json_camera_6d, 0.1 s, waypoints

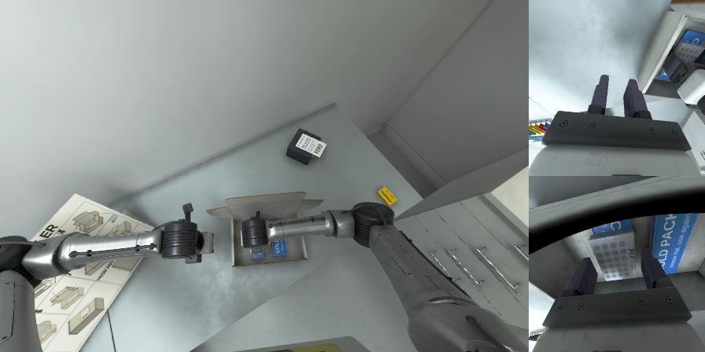R -28 234 710, 0 40 92, 100 -8 4, 69. L -191 217 600, 0 41 91, 100 -8 4, 27. Base. Head -6 66. Camera 789, 0 -41 -91
{"right": {"position": [-0.028, 0.234, 0.710], "rotation": [-0.089, -0.912, 0.401, 0.996, -0.082, 0.035], "gripper": 0.069}, "left": {"position": [-0.191, 0.217, 0.600], "rotation": [-0.092, -0.910, 0.405, 0.996, -0.084, 0.037], "gripper": 0.027}, "base": [0.000, 0.000, 0.000], "head": [-0.106, 1.153]}

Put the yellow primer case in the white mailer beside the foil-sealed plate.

{"right": {"position": [-0.018, 0.218, 0.675], "rotation": [-0.099, -0.909, 0.405, 0.995, -0.088, 0.044], "gripper": 0.069}, "left": {"position": [-0.190, 0.217, 0.599], "rotation": [-0.092, -0.910, 0.405, 0.996, -0.084, 0.037], "gripper": 0.027}, "base": [0.000, 0.000, 0.001], "head": [-0.104, 1.152]}
